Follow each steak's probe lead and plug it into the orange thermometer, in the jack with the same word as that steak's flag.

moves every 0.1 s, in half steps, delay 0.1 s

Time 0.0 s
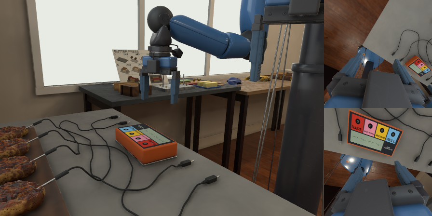C514 R499540429500600500414500552094e574496451 L547512335500600500414500552094e615477370

hold
B501497496
B502488485
B504475472
B505463459
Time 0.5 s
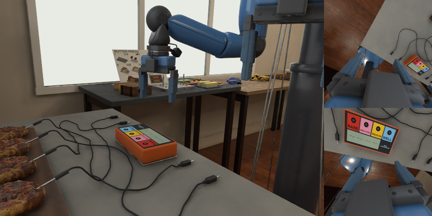C514 R497539433499600500416499554094e572496453 L542512338499600500416499554094e611477371

B506455449
B507449442
B507446438
B506447439
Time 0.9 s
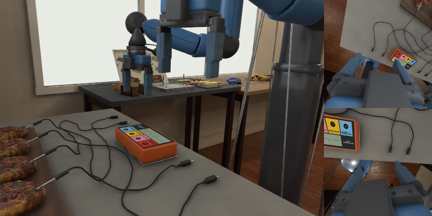C514 R474541470500600500428500569094e553496475 L500512368500600500428500569094e575477387

B505452443
L510496499 B505458450
B505466459
B504477472
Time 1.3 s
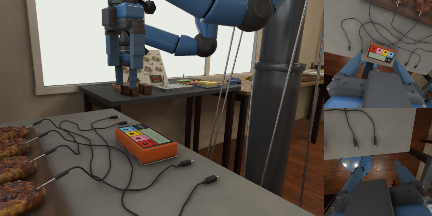C514 R464541500500600500438500579094e544496491 L476512395500600500438500579094e554477401

B502489486
hold
hold
hold
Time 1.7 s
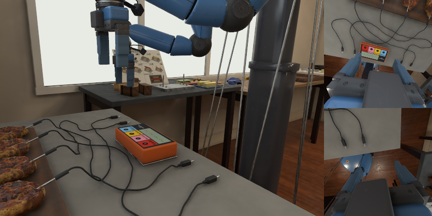C514 R462541507500600500441500581094e541496499 L470512403500600500441501581094e546477408

hold
hold
hold
hold
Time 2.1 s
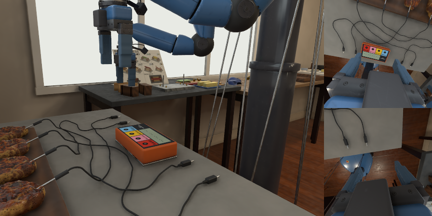C514 R463540506500600500441500581094e541496498 L471512402500600500441500581094e546477407

hold
hold
R503498495502500500460 L505500495500500502460
R503502492503500494460 L512508496497500505460
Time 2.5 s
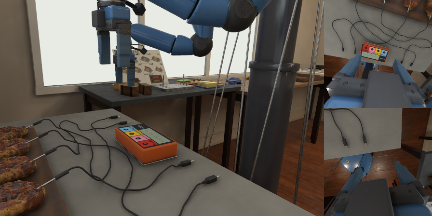C514 R463540506500600501441500581094e541496498 L470512402500600500441500581094e546478407

R502510482507502489460 L520518495495502507460
R500522460510502484500 L537536489497504505460
R503532435512502482460 L556552480498502502466
R505538417514504482470 L569564474500502498500
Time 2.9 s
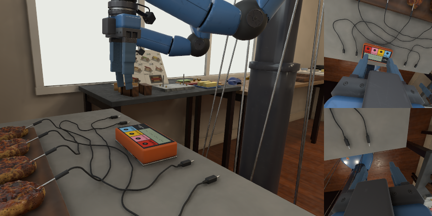C514 R463544500510599506442500582058e538496498 L477518400496600497443500582052e553482407

R505542406512504482500 L577570469503502495500
R507548404510502483500 L579574471505502493500
R506550408510502483500 L577574473507502489500
R503546423510504483500 L573576476508502487500
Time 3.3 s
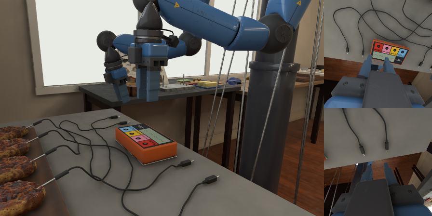C514 R465554479523596516444500583035e529496496 L494534394500600500444500583036e569490406

R502540439510504483500 L572578478510502484500
R500532460508502485500 L572582478511502480500
R501522480507502489500 L566580479515502476500
R503510492 L552570483517502473500
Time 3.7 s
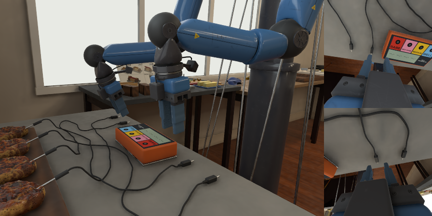C514 R465562468535591523446499584035e516493488 L510552389514599509445500584036e579493405

R502502498 L537558489517502473500
L520540495513502478500
L508522499508500487500
L502508500503500494500
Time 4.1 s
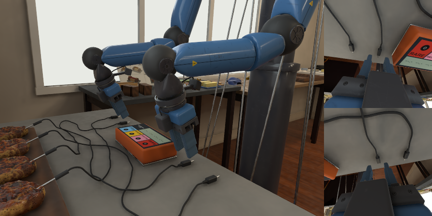C514 R466563467536590524446499584035e515493487 L517564387532592521446500584036e572491400

hold
hold
hold
hold
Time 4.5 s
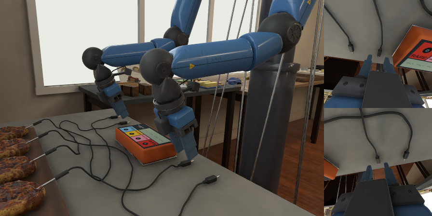C514 R466563467536590524446500584035e515493487 L517564387533592521447500584036e571490400

R498506500501500496500
R498512500503500494500
R496518501507500491500
R498522500509500489500
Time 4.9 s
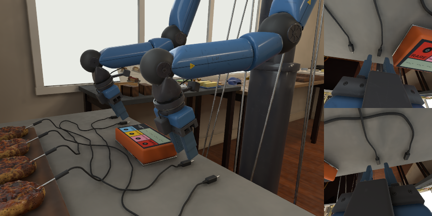C514 R466565467540588525446500584035e512492486 L517564387533592521447500584036e571490400

R496520499507500489500
R498516500505498491500
R498510502503500494500
R500506500501500496464
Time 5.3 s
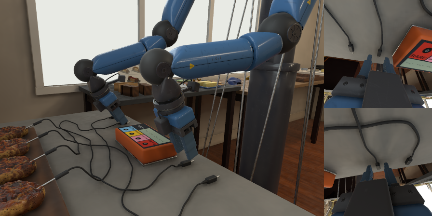C514 R465570467547583530446500584035e503487481 L517564387533592521447500584036e571490400

R500504500
hold
hold
hold
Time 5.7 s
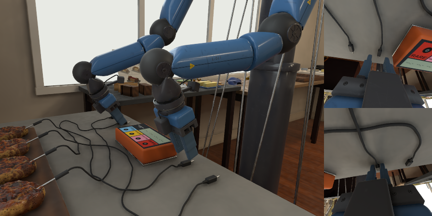C514 R465570467547583530446500584011e502487481 L517564387533592521447500584036e571490400

hold
R500498500
R500492498495500507500
R501482496490500516500
R505472489485500526500
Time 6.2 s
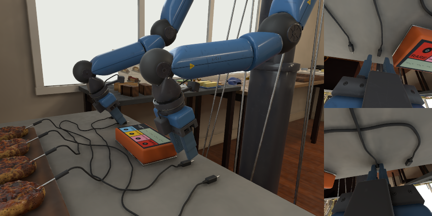C514 R464569467544585528446500584011e507490483 L517564387533592521447500584036e571490400

R507464479481502535500
R511458462475502540500
R510454444472500546500
R511456430470500549500
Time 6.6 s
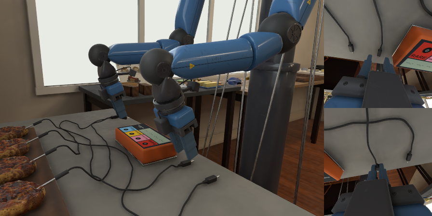C514 R466562462523596515447499585011e522495490 L517564387533592521447500584036e571490400

R513460421470502549500
R515466415470502549500
R516472413470500549500
R515478415468500549500
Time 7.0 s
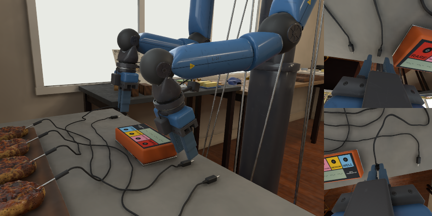C514 R469552443482598491448498585011e542496502 L517564387533592521447500584036e571490400

R515484419468500549500
R514490427469500551500
R514496440470500549500
R512504456472500544500
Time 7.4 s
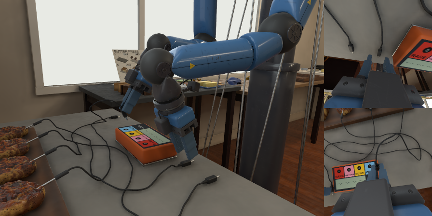C514 R472549428451583472449499586011e547495510 L517564387533592521447500584036e571490400

R508508473475500538500
R506510487483498527500
R505508493488498518500
R504506497493500509500
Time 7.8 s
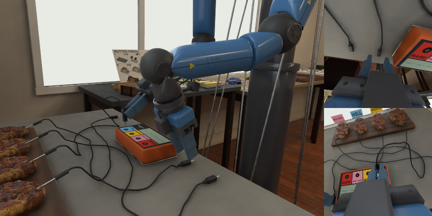C514 R474550421431559459449500586011e546494516 L517564387533592521447500584036e571490400

hold
hold
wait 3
R500498502
hold
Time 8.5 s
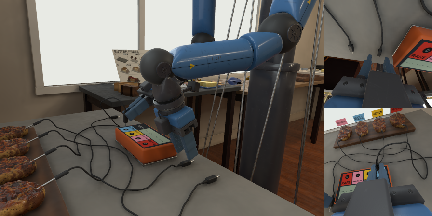C514 R475551421429556457449500586011e546494517 L517564387533592521447500584036e571490400

hold
hold
R500504502500500502500 L498508500503500495500
R502510502 L496518501507500491500
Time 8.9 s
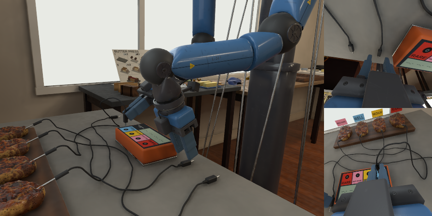C514 R475551422429556458449500586011e546494517 L517565387534591522447500584036e570490400

R502514502 L496524501508500487500
R500514500 L496526501508500487500
R500518500 L496518501507500489500
R500522500 L498510500503500494500
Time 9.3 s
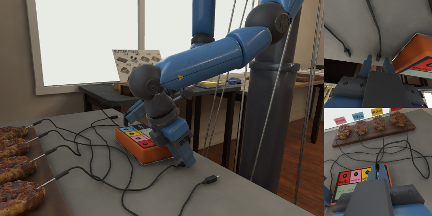C514 R475554422429556458449500586011e546494516 L516569387542587527446500584036e561486396

R500526500502500498500 L498506500
R500528502503500495500 L500502500
R500534502503500494500
R500534502505500491500
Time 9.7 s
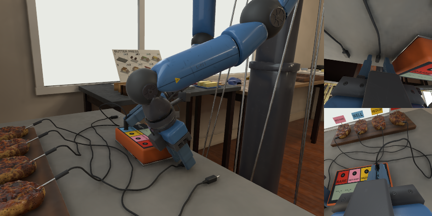C514 R475557422428555457449500586011e545495515 L516570387543586527447500584036e557483395

R500534502
hold
R500524502505500493500
R500512502503500495500
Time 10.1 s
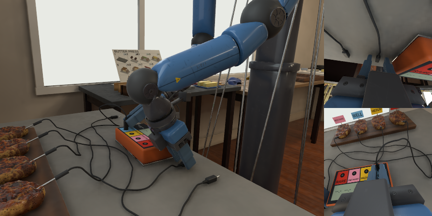C514 R475557422428554458449500586011e545495515 L516570388543586527447500585036e557483395

R500504502
R500498502502500498500
hold
hold
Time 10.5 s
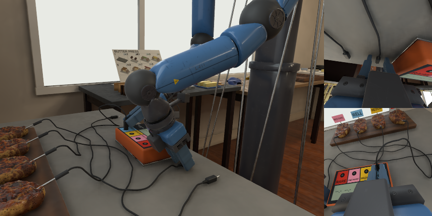C514 R475557422428556458449500586011e546495515 L516571387543586528446500584036e557483395

hold
hold
hold
hold
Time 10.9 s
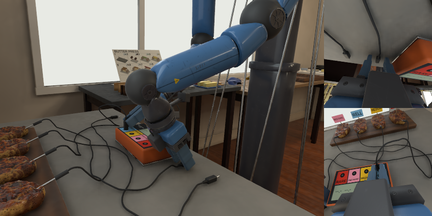C514 R475557422428556458449500586011e546495515 L516570387543586528446500584036e557483395

hold
L500498502
hold
L500500502
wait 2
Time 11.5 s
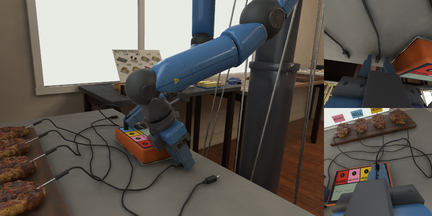C514 R475557422428556458449500586011e546495515 L516570387543586528447500584036e557483395

R500498502500500500515 L500500500500500500464
hold
hold
hold
hold
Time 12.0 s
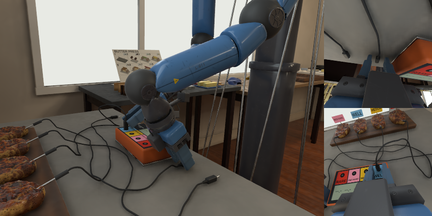C514 R475556422429556458449500586026e546495515 L516570387543586528447500585031e557483395

hold
hold
hold
R505498503502500498500 L500494500499500504500
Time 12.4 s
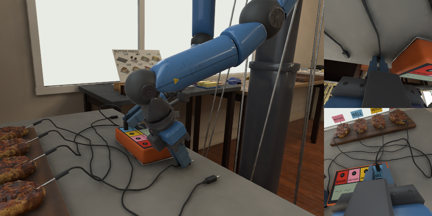C514 R475556422428556458449500586026e546495515 L516570387543586528447500584011e557483395

R509494509507500491500 L498482500493500511500
R513492520512500482500 L498470502488500518500
R513490535515500476500 L495460505483500527500
R511492547516500470500 L489454506480500533500
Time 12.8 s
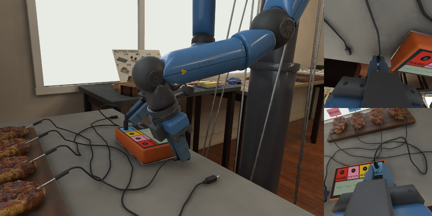C514 R477555425434565462449499586026e547494517 L515566387534592522447500585011e566488399

R497494569521500463500 L479450507477500539500
R484498589527498458500 L469448508474500546500
R473504599527498458500 L459454512472502548500
R464508604525498458510 L453462512470502549500
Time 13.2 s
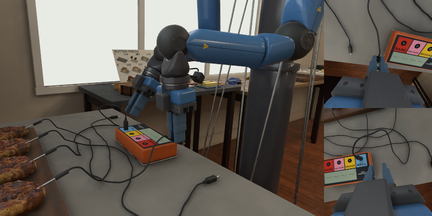C514 R474554445460589477448499585026e554494514 L508553389499600500447499585011e587495408

R454512607525500458500 L451472511471500550500
R450514606527500460500 L451478513471500550500
R448518604527500460500 L453486512470500549500
R447520600528500458500 L457494512470500549500
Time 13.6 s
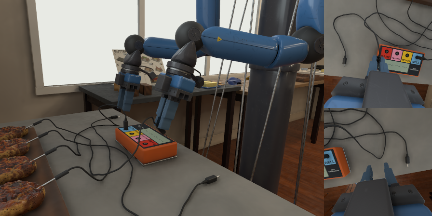C514 R465557465486599491447500585036e549496503 L499548391467592480447500585011e597496410

R452520591528500456500 L463502511471502550500
R458520578528498458500 L471506510472502548500
R469518557527498462500 L481510509476502544500
R481512535522500469500 L491512507479502535500
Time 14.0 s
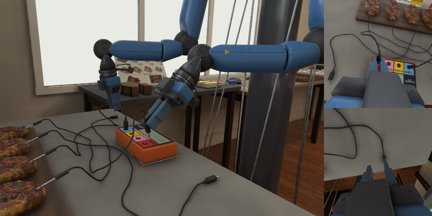C514 R455562484521597513445501584036e520494494 L491549394435565461448500586011e608496411

R490508517517500477500 L499512504483500527500
R499504508512500486500 L500508502490500517500
L502504502
hold
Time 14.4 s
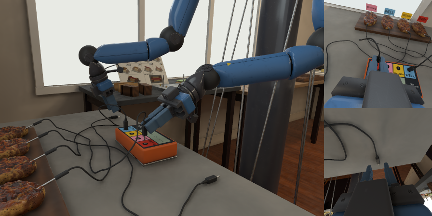C514 R454563486532592521445500584036e511492492 L491551395426552456449500586011e609496410

R500500500500500500500 L502500500500500500500
hold
hold
R500506500502500498500 L500506498
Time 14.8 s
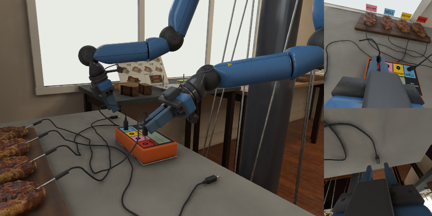C514 R454563486532592521445500584036e510492492 L491551395426552456449500586011e609496410

R498512500505500493500 L502510500
R496518501507500489500 L502512500
R496522499507502489500 L500514500
R496522499507502491500 L500518500
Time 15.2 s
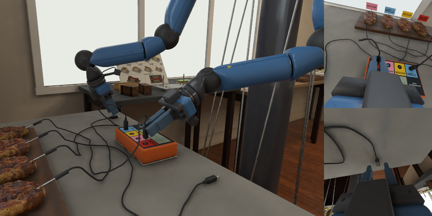C514 R453567486539589525446500584036e503489490 L491554395426551456449500586011e609496410

R498516500505500491500 L500522500
R500510500503500494500 L502526500500500498500
R500508498 L502528500501500496500
R498504498502500498500 L500534500505500493500
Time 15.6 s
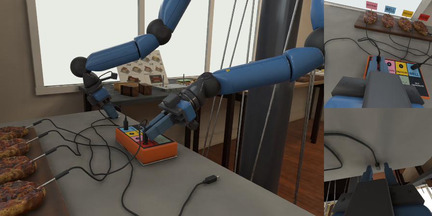C514 R453570487543586528446500584036e498486488 L491556395426550455449500586011e608496410

L502534498505500491500
R496502499500500500500 L502534500
hold
L502524498
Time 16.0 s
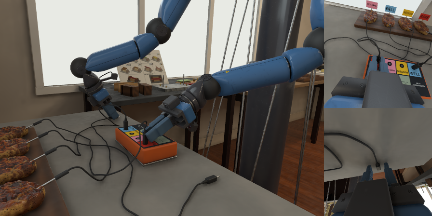C514 R454570486543586528446500584036e497486488 L491557395426550455448500586011e607496410

L502512498503502494500
L502504498502500498500
L500500500
L500498500
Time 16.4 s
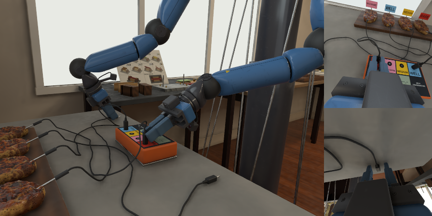C514 R453571486544586528446500584036e497486488 L491557395426551456449500586011e608496410

hold
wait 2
R500500500500500500464 L500498500500500500515
hold
hold
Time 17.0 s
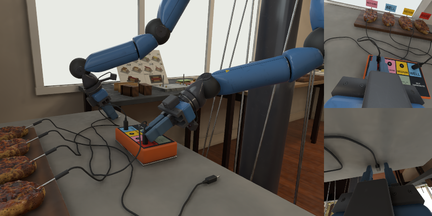C514 R453570486544586528446500584036e497486488 L491557395426551456449500586011e608496410

hold
hold
L502500500
hold
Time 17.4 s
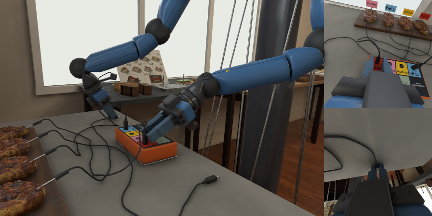C514 R453570486543586528446500584011e497486488 L491556395426551456449500586026e608496410

hold
R500498500 L502500500
R500492498495500507500 L508498503503500494500
R503484495490500516500 L517494506508500485500
R514476484487500524500 L529490504513500478500
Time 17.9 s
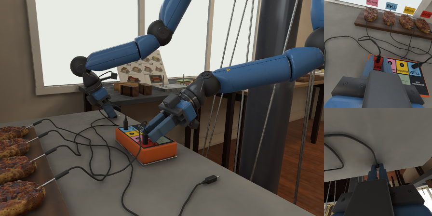C514 R453569486538589525446500584011e503489490 L493556395429557458449500586026e609496410

R522468471482500531500 L538490499516500472500
R533462449479500535500 L547494489520498467500
R544458427475502540500 L554498478523498461500
R554460410475502542500 L558502468526500456500
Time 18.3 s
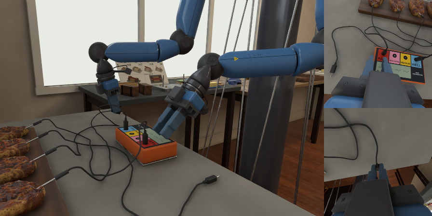C514 R460560475513599509447499585011e528496495 L503554393447578467448500585026e613496411

R557466399475500540500 L559506458526500456510
R558472393475500538500 L558512450526500456500
R558476391475500538500 L557514444526498454500
R555478389477500536500 L553516442526498454500
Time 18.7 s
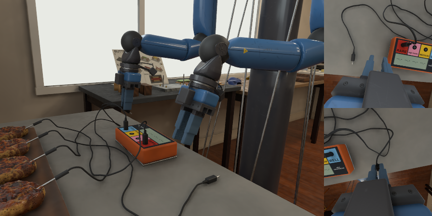C514 R473553452483598492447498585011e547496505 L516556383476596486448499585026e607496412

R551482386477500536500 L549520443526498454500
R549486384475500538500 L543522446526498454500
R546488381473500540500 L538522450526498454500
R538494384472500542500 L529518462524498456500
